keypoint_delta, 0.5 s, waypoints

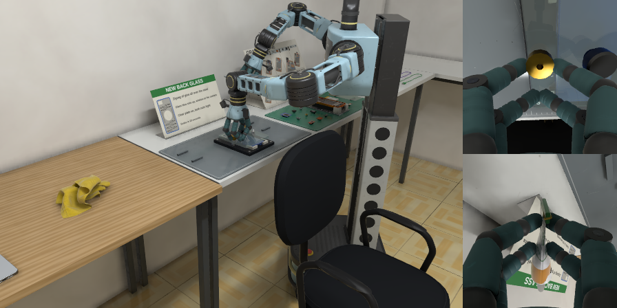R 55 533 1877, -46 88 -10, 29 4 -96, 0, tips 18 -4 129, 19 9 129, -19 13 129, -19 -11 130. L 25 633 1496, 0 100 0, 73 0 69, 20, tips 19 18 130, 19 -19 131, -19 -6 126, -19 6 127. Base. Camera 685, 0 43 90, 100 0 0

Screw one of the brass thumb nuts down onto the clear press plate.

R500500500t500510495i501484492m501481491r501518491 L480500497493500462505500537t500490497i500517493m500504499r500496498 B500500500
